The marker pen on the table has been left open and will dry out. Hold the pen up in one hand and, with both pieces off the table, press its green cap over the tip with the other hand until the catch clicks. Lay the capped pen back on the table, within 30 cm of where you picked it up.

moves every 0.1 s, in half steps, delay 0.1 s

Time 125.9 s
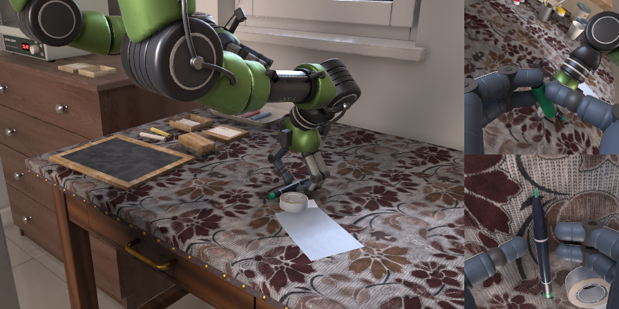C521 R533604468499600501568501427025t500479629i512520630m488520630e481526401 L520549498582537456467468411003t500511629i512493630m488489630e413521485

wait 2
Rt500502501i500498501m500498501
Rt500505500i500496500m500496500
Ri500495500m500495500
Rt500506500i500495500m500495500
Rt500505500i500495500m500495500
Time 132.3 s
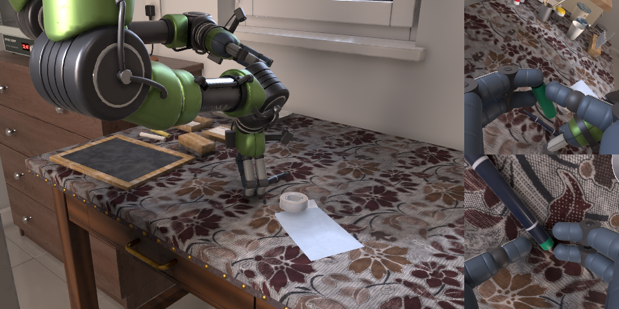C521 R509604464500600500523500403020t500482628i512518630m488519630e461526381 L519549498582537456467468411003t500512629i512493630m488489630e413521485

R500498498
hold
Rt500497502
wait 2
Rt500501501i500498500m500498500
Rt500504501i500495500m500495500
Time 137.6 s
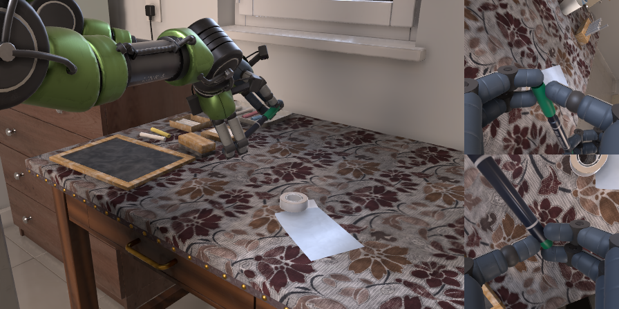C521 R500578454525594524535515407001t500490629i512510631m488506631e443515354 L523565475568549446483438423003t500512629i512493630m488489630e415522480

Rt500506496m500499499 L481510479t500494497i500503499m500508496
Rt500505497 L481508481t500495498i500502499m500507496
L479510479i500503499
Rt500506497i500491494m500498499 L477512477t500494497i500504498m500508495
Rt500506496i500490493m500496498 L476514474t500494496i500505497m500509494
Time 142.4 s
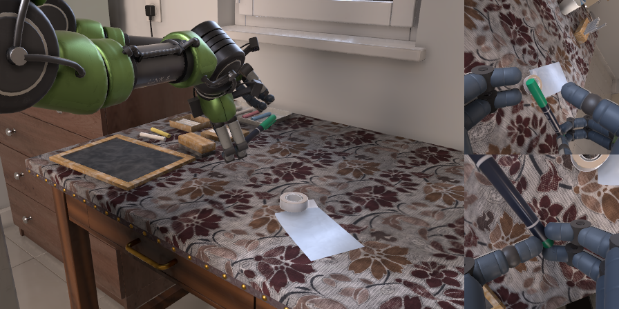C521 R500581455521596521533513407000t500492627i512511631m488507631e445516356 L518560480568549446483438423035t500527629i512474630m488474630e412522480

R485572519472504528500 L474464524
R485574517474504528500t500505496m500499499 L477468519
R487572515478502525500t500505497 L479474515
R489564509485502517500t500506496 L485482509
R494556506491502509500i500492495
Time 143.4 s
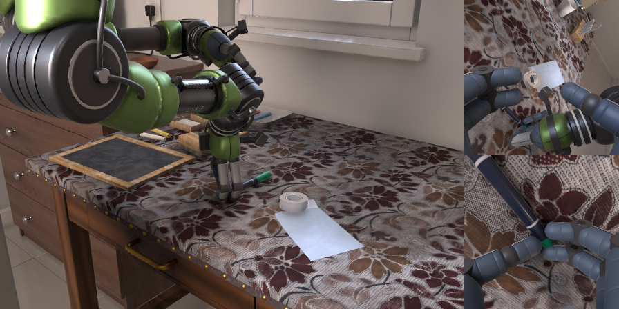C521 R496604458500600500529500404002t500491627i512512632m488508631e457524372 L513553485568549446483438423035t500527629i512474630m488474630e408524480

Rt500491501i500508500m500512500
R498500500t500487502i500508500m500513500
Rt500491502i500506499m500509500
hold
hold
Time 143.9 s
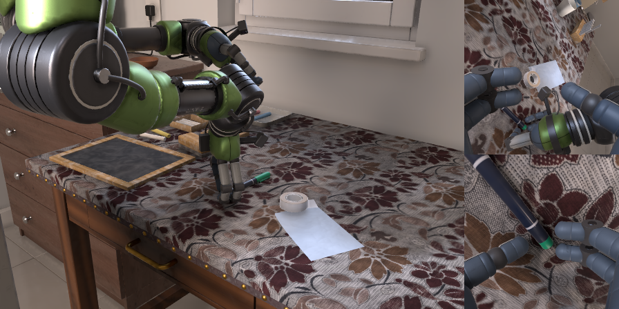C521 R496604459500600500529500404025t500479629i512521631m488521631e457524372 L513553485568549446483438423035t500527629i512474630m488474630e408524480

hold
R498496498t500496501i500504500m500504500
R498490498
R498476498t500496500
R498462498
R496442496
R494426494m500500499
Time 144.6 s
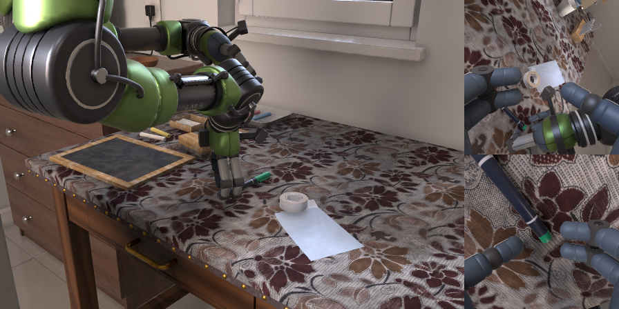C521 R496601458500600500529500404034t500474629i512525631m488525631e456524371 L513553485568549446483438423035t500527629i512474630m488474630e408524480

R493416492
R491418491
R493432492
R494452494
R496472496
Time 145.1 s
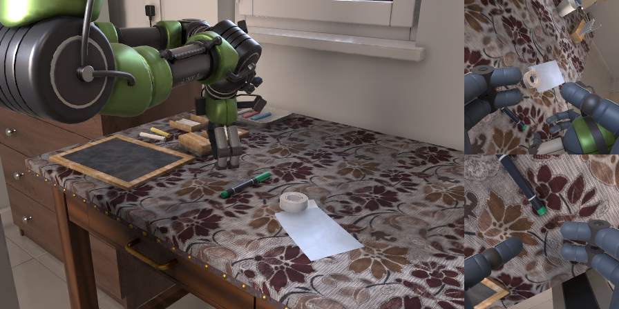C521 R495585457500600500529500404034t500474629i512525631m488525630e454522367 L513553485568549446483438423035t500527629i512474630m488474630e408524480

hold
hold
hold
hold
hold
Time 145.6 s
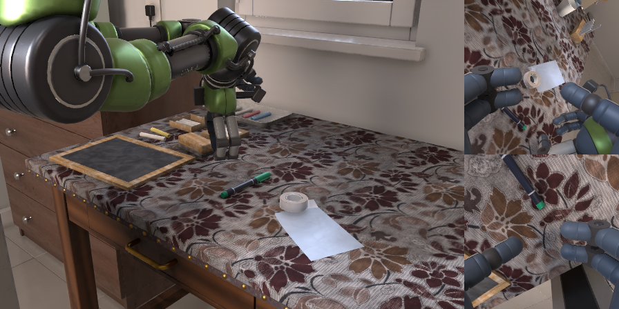C521 R495581457500600500529500404034t500474629i512525631m488525630e454522367 L513553485568549446483438423035t500527629i512474630m488474630e408524480

hold
hold
hold
hold
hold
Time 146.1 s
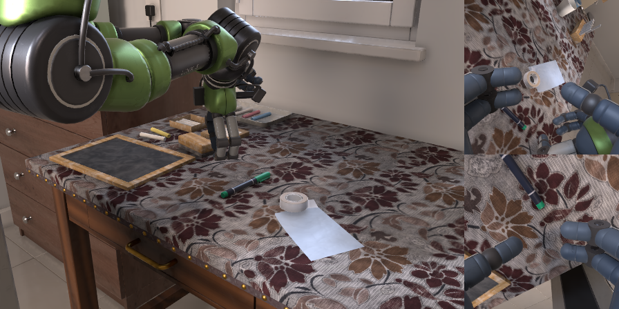C521 R495582457500600500529500404034t500474629i512525631m488525630e454522367 L513553485568549446483438423035t500527629i512474630m488474630e408524480

done
